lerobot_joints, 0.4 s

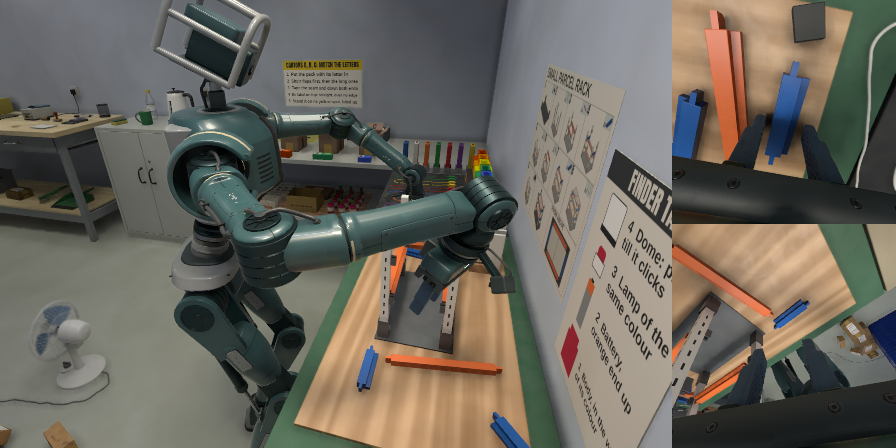R joints 88 69 -81 77 -76 110 -120, 423 -441 238, -27 23 -94, -74 -67 5, 41. L joints 90 20 -124 61 -72 60 12, 569 177 31, 0 0 -100, 42 91 0, 41. Torso joints 422. Base. Camera 242 -948 645, 6 89 -45, 100 -8 -3
{"right_j1.pos": 88.2, "right_j2.pos": 68.8, "right_j3.pos": -80.8, "right_j4.pos": 77.0, "right_j5.pos": -75.9, "right_j6.pos": 110.3, "right_j7.pos": -119.5, "right_grip.pos": 37, "left_j1.pos": 89.6, "left_j2.pos": 20.0, "left_j3.pos": -124.3, "left_j4.pos": 61.4, "left_j5.pos": -72.2, "left_j6.pos": 59.9, "left_j7.pos": 11.7, "left_grip.pos": 37, "t1.pos": 421.9, "forward.pos": 0.0, "left.pos": 0.0, "turn_left.pos": 0.0}

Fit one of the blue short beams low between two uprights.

{"right_j1.pos": 88.2, "right_j2.pos": 68.8, "right_j3.pos": -80.8, "right_j4.pos": 77.0, "right_j5.pos": -75.9, "right_j6.pos": 110.3, "right_j7.pos": -119.5, "right_grip.pos": 37, "left_j1.pos": 88.4, "left_j2.pos": 19.5, "left_j3.pos": -124.3, "left_j4.pos": 60.3, "left_j5.pos": -72.5, "left_j6.pos": 59.2, "left_j7.pos": 11.4, "left_grip.pos": 37, "t1.pos": 421.9, "forward.pos": 0.0, "left.pos": 0.2, "turn_left.pos": 0.0}
